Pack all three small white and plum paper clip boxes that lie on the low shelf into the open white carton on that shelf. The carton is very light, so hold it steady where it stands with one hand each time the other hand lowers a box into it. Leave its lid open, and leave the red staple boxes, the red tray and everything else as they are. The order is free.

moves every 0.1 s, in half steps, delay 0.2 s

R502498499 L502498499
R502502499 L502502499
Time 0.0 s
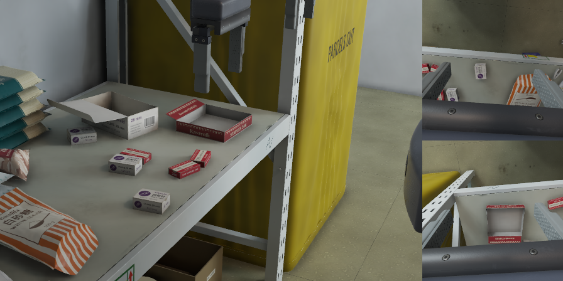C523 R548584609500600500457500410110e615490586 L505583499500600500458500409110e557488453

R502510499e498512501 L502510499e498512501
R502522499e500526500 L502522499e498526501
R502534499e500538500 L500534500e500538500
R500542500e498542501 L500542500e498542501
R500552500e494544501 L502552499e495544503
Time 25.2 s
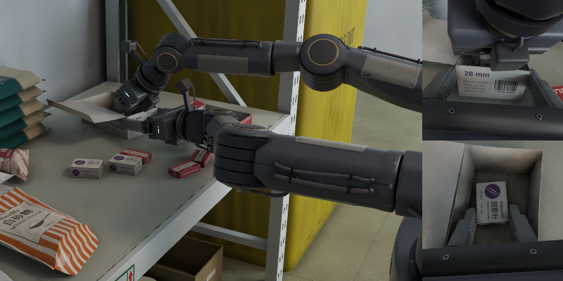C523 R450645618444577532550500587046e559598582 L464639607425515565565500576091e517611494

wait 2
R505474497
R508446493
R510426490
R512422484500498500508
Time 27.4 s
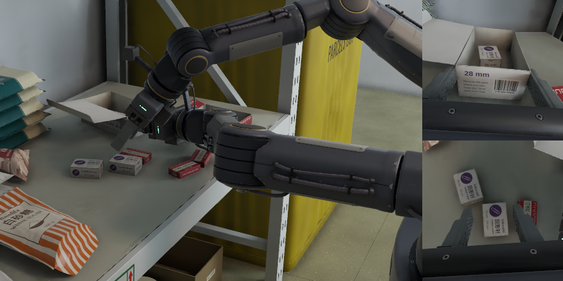C523 R461634558446582516528500596053e565569572 L464639607425515565565500576091e517611494

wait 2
R497516499
R493534499
R494540501
R495538503
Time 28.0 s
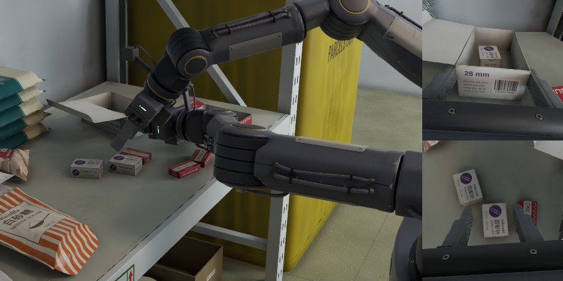C523 R460635558446582516528500596053e565569572 L464639607425515565565500576091e517611494

R497534502
R498530501
R500516500
hold
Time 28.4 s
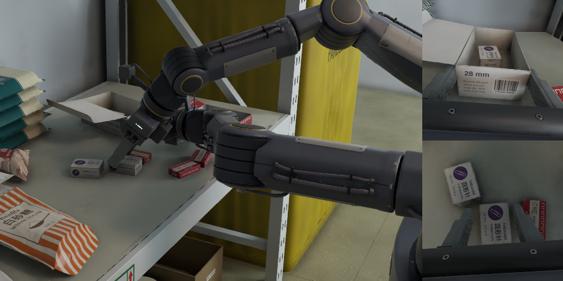C523 R459644559446583516528500596053e563574571 L464639607425515565565500576091e517611494

hold
R502498499500498500483
hold
R500498500500500500500
hold
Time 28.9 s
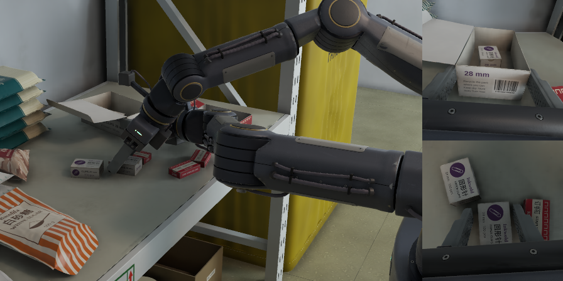C523 R458646559446582516528500596053e562575571 L464639607425515565565500576091e517611494

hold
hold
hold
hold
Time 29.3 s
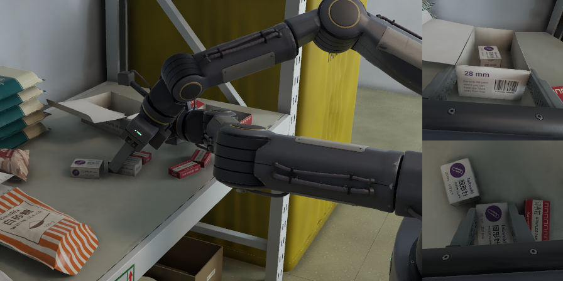C523 R458646559446583516528500596039e562575571 L464639607425515565565500576091e517611494

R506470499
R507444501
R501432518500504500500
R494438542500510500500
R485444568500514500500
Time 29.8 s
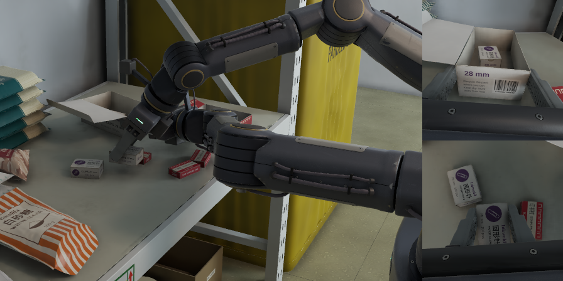C523 R459639559446582516528500596040e564572572 L464639607425515565565500576091e517611494

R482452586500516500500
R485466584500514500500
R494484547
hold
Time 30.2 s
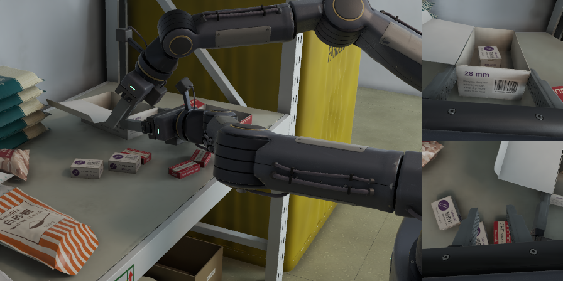C523 R456628575448583521538500593036e564573573 L464639607425515565565500576091e517611494

hold
R507506480500492500512
R512516456500486500500
R519524436500480500500
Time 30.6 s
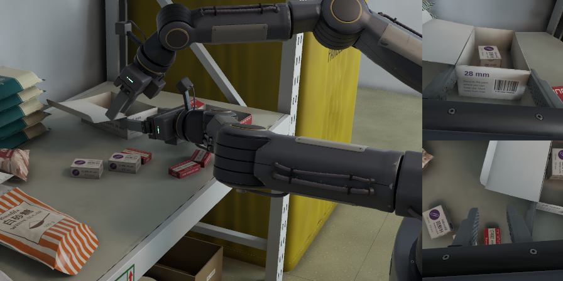C523 R455627578448583522539500592036e563574574 L464639607425515565565500576091e517611494

R521528427501474502500
R518524435501478502500
R513518454500484500500
R507508476
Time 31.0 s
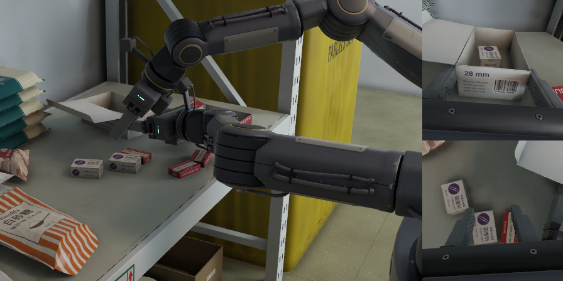C523 R459633564445582514523500597048e566570575 L464639607425515565565500576091e517611494

hold
R502498499
hold
R502502499
R498516501
R495530503498500501500
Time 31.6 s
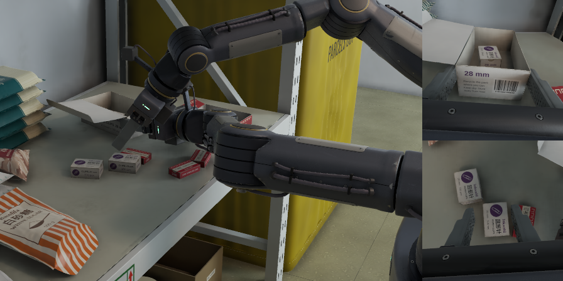C523 R460635560444582511518500598048e566569575 L464639607425515565565500576091e517611494

R495530503
R496524500
R497520499
R497518499
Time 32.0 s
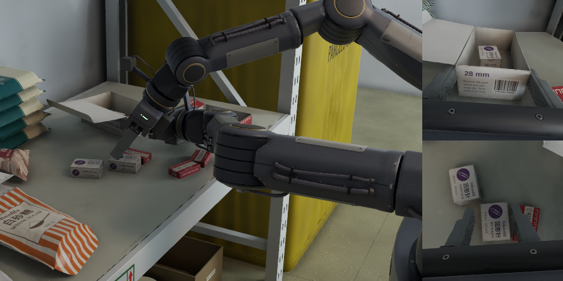C523 R459640560444582510518501598048e565572575 L464639607425515565565500576091e517611494

R497518499
R498518501
R498510501
R500502500
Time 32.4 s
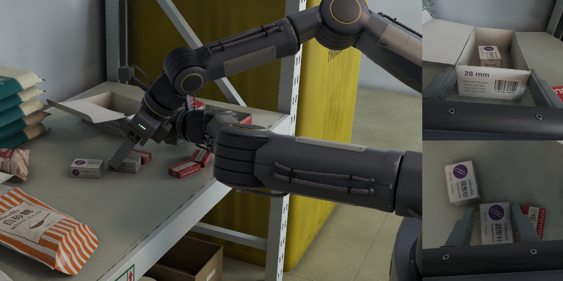C523 R458645560444582510518501598048e563574575 L464639607425515565565500576091e517611494

hold
R502498499500500500488
hold
hold
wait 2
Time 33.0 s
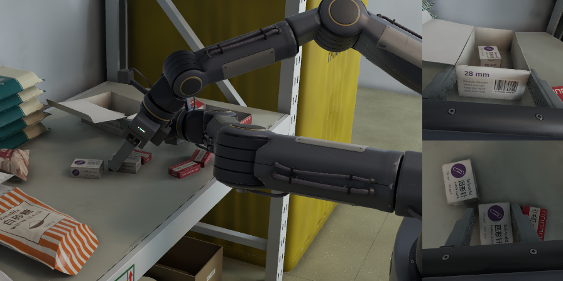C523 R458646560444582510519501598048e563575575 L464639607425515565565500576091e517611494

hold
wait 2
R504474500
R505448502
R500432516500502500500
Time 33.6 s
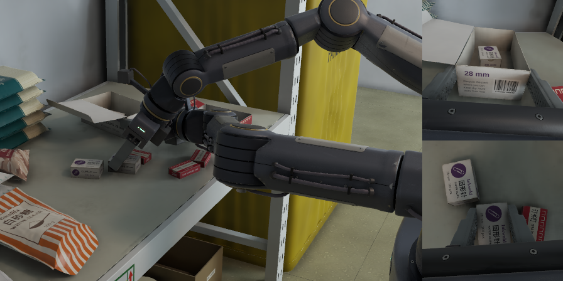C523 R458646560444582510519501598039e563575575 L464639607425515565565500576091e517611494

R490434535500504500500
R483440560500506500500
R480448580500510500500
R484460594500512500500
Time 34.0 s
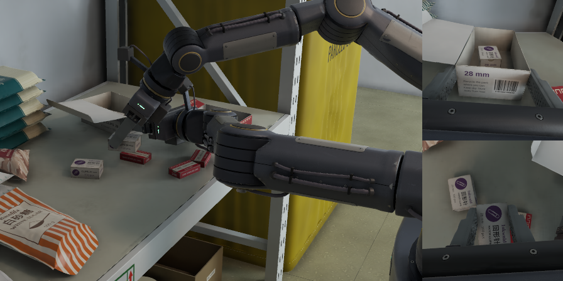C523 R457634564444582511520501598039e565572575 L464639607425515565565500576091e517611494

R493474598500514500500
R498486599502516499500
R503494604503516501500
R507506599501518502500
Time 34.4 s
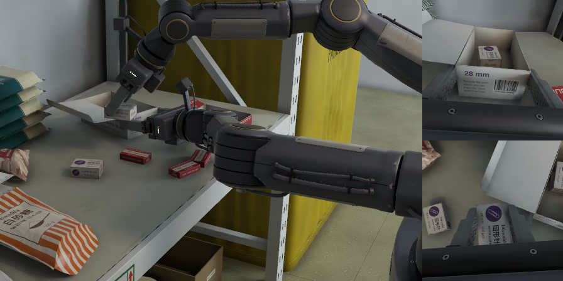C523 R454625583446583515528501596039e564576578 L464639607425515565565500576091e517611494

R511512602501524502500
R509522577502524499500
R510522554502522499500
R507514528500514500500
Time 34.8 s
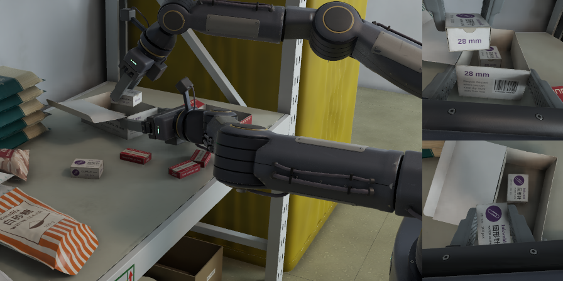C523 R454626606448582523542500591039e562582581 L464639607425515565565500576091e517611494

hold
hold
hold
R503518498
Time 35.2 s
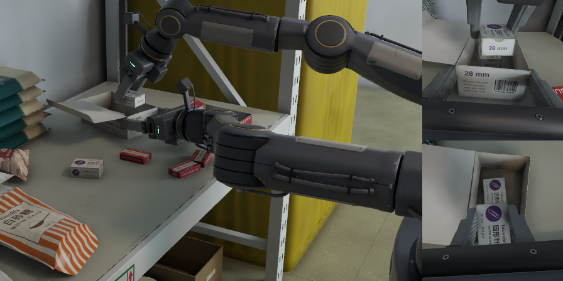C523 R455630613452583529551500586039e560588580 L464639607425515565565500576091e517611494

R502538499503502501500
R502548499
R503546496
R504538500
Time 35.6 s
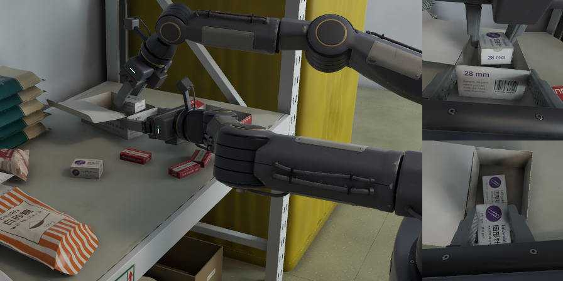C523 R455634613452582530552499586039e561588581 L464639607425515565565500576091e517611494

R503530501
R502522499
R501520497500500500506
R502510499
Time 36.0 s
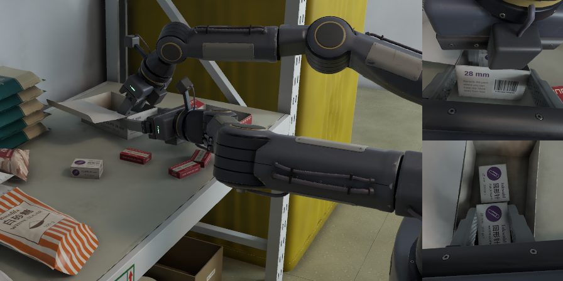C523 R455643613452582530552499585039e561589583 L464639607425515565565500576091e517611494

hold
hold
hold
hold
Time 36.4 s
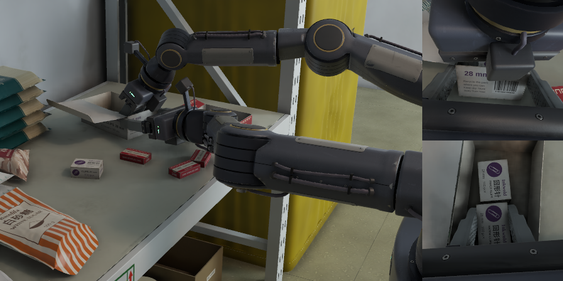C523 R455645613452582530552499585040e561590584 L464639607425515565565500576091e517611494

hold
hold
R503470498
R505442497
R505420493
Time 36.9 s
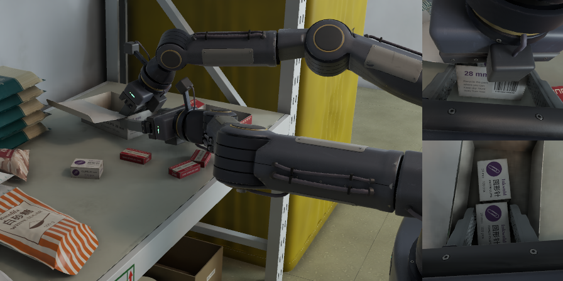C523 R455646613452582530552499585045e561590584 L464639607425515565565500576091e517611494

R503416485500498500511
R497428465499492503500
R487454441501488502500
R483482416502484503500e495488482
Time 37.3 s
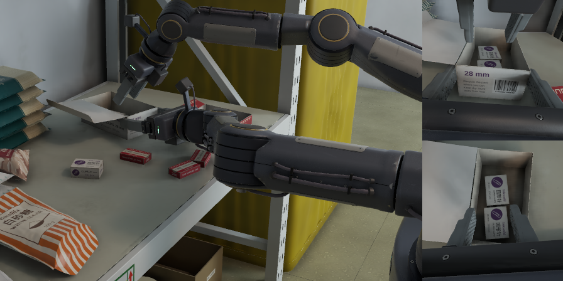C523 R456628611451582529551499586045e562585581 L464639607425515565565500576091e517611494

R480498394502478503500
R484506390500474504500
R489512387501472506500
R494516387501472506500
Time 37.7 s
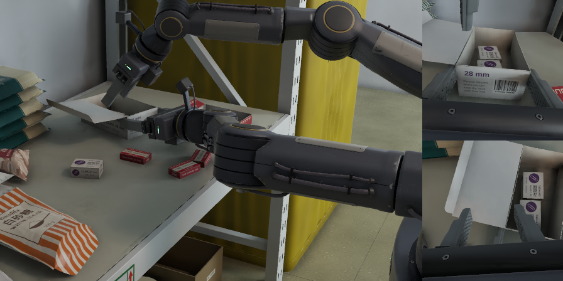C523 R452625592446581523538500592056e562580578 L464639607425515565565500576091e517611494

R494514387500474504500
R491516390499476503500
R487520395501476502500
R488526417501480502500
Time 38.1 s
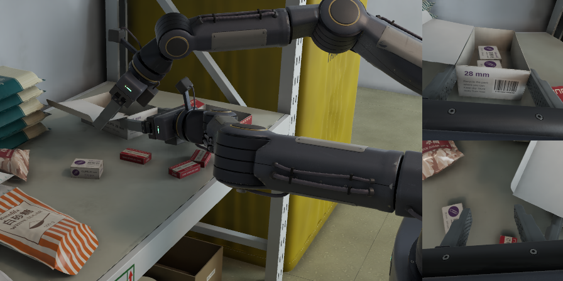C523 R449629568439578512519500598056e563576574 L464639607425515565565500576091e517611494

R492526445499486503500
R497516474
hold
R502498499
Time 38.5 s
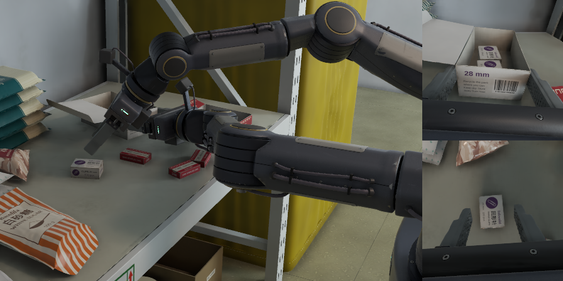C523 R447634552437578504506500600056e560579568 L464639607425515565565500576091e517611494

hold
R501502502
R497518504
R495534503
R494538501
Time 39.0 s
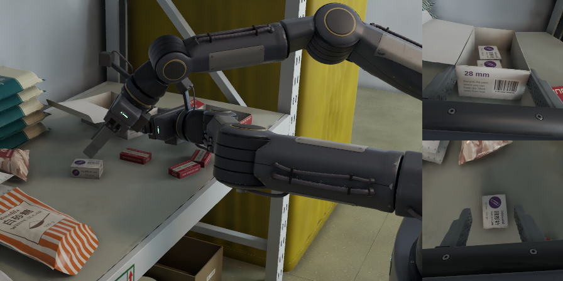C523 R447635552437578504506500600056e560579568 L464639607425515565565500576091e517611494

R494534501
R495528503
R497526502
R498514501
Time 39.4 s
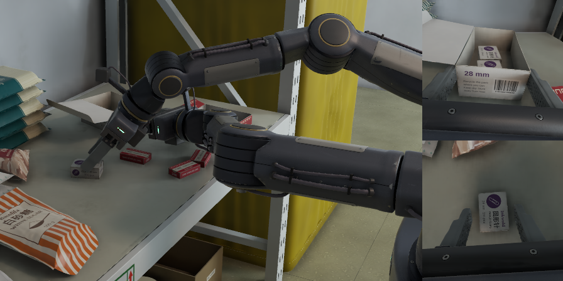C523 R445643552437578504506500600056e558584567 L464639607425515565565500576091e517611494

hold
hold
R502498499500500500480
hold
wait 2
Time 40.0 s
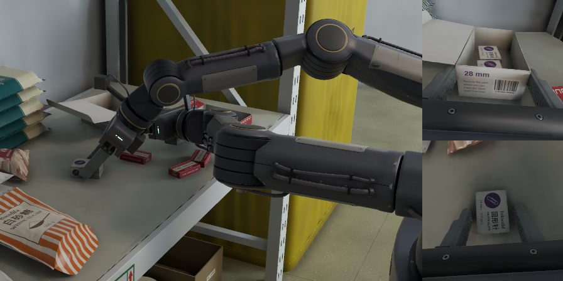C523 R444646552437578504506500600056e557587567 L464639607425515565565500576091e517611494

hold
hold
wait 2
R505468502500502500500
R506438506500504500500
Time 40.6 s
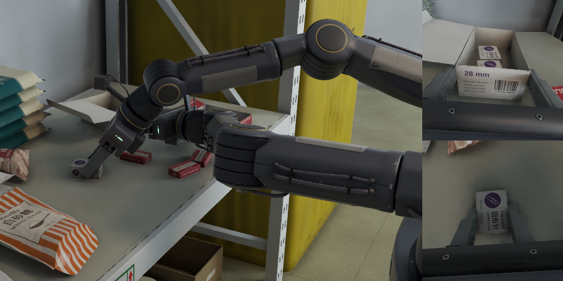C523 R444646552437578504506500600039e557587567 L464639607425515565565500576091e517611494

R505416522501508502500
R506412540501510502500
R506422561499510503500
R507436578499512503500
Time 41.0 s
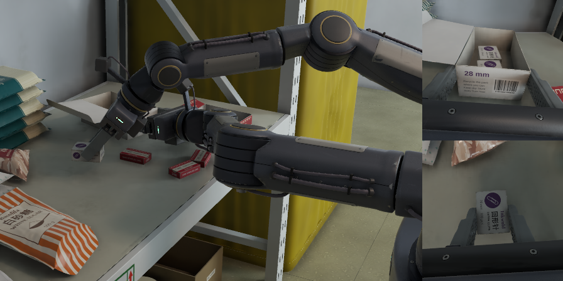C523 R445635555437577506510500600039e558582567 L464639607425515565565500576091e517611494

R511456593501514502500
R514468600501514502500
R519484604500516500500e514502545
R521494603500516500500
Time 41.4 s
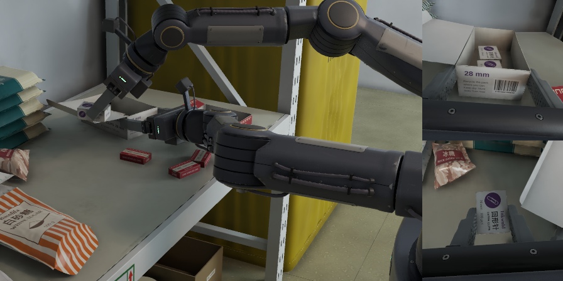C523 R446622570437576512519500598039e562576572 L464639607425515565565500576091e517611494

R520504601500516500500
R521510603500520500500
R519520599500522500500
R515528592501522497500
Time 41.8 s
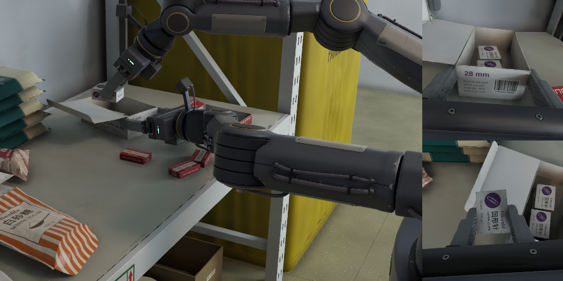C523 R450620590438576518528500596039e565576581 L464639607425515565565500576091e517611494

R509538570501524497500
R504538544499522498500
R501524522500514500500
hold
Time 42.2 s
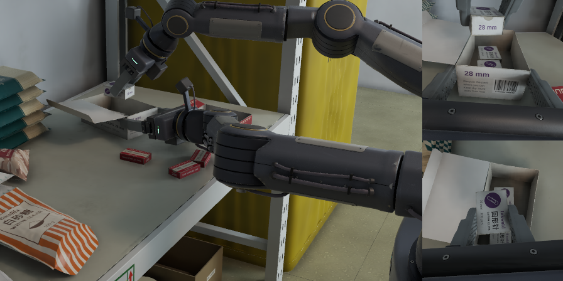C523 R453627612444577529545500589039e564582585 L464639607425515565565500576091e517611494

hold
hold
R501516497
R501534497
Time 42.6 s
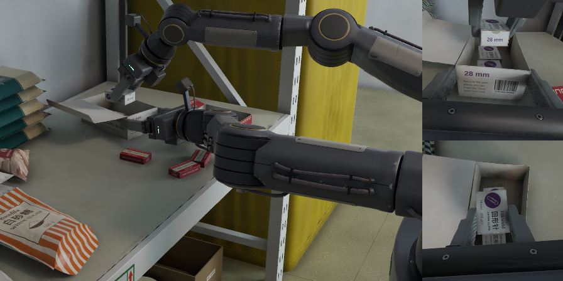C523 R453630615446578532551500586039e562585584 L464639607425515565565500576091e517611494

R502538499
R502526499500500500500
R502522499
R502518499500500500507
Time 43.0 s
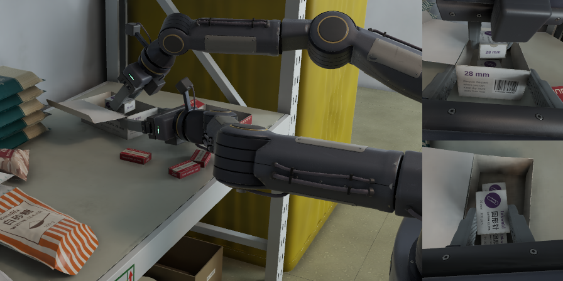C523 R453636615446578532551500586039e562587584 L464639607425515565565500576091e517611494

R502510499
hold
hold
hold
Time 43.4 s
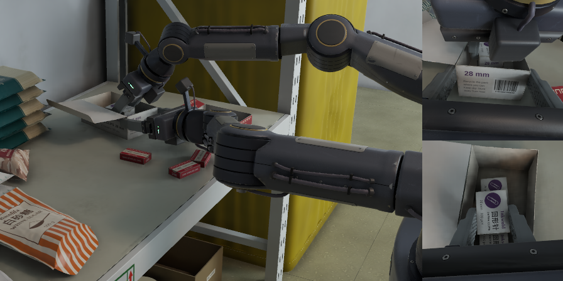C523 R453640615446578532551500586047e562588585 L464639607425515565565500576091e517611494

hold
R503476498 L502498499500500500509
R505456497
R511444499
R520444503
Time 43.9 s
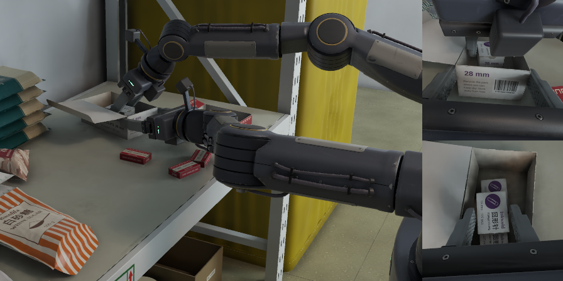C523 R453637615446578532551500586046e562588585 L464639607425515565565500576091e517611494

R542450513500504500500
R566462523500508500524 L503498496
R583468529500508500500e569424549 L513496486
R587470529500508500500 L523494476
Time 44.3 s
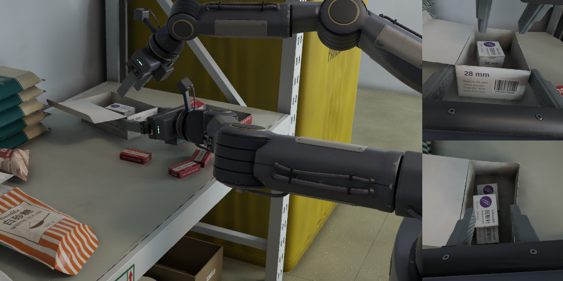C523 R459626617446578533553500585046e567578587 L464639607425515565565500576100e517611494

R585472528499508498500 L525490467
R573478524499508498500 L522482462
R557484521 L518470454
R539486513500504500500 L515456446
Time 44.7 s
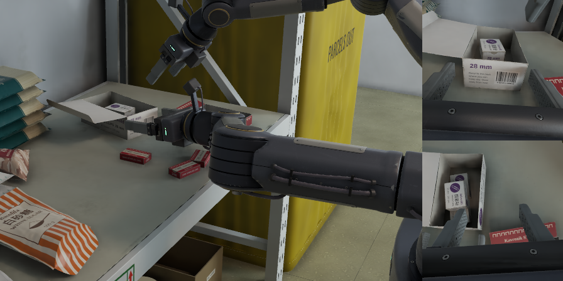C523 R477620623448578536558500582070e583561596 L469638602425515565565500576100e515610489

R521492504 L512452440
R507496501 L510454444
L508464457
L507474471
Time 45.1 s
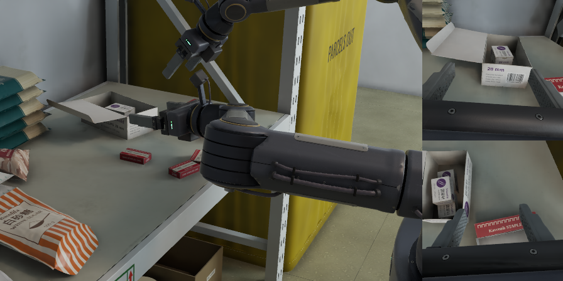C523 R484618626449578538560500580070e590556597 L472629590425515565565500576100e512603478

L503484485
hold
hold
hold
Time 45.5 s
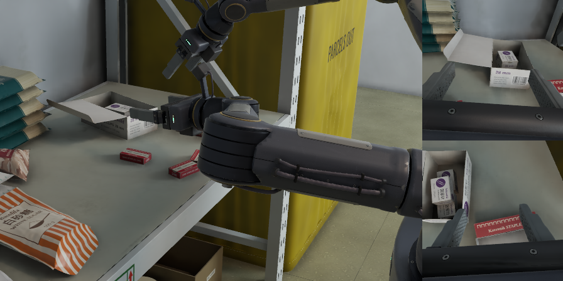C523 R484618626450578538560500580070e590556598 L473625585425515565565500576100e511598471

hold
hold
hold
hold
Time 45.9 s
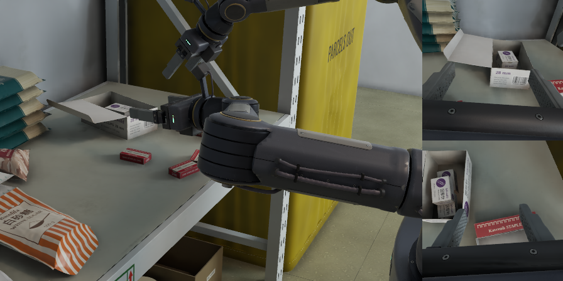C523 R484618626450578538560500580070e590556598 L473625585425515565565500576100e511598471

hold
hold
hold
hold
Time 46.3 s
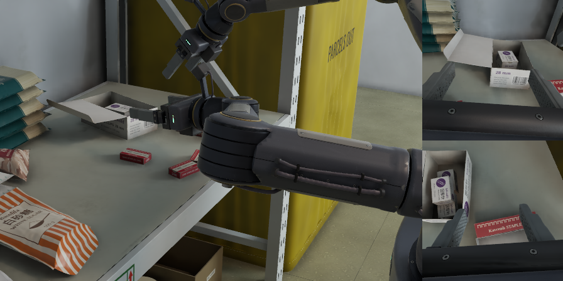C523 R484618626450578538560500580070e590556598 L473625585425515565565500576100e511598471

done
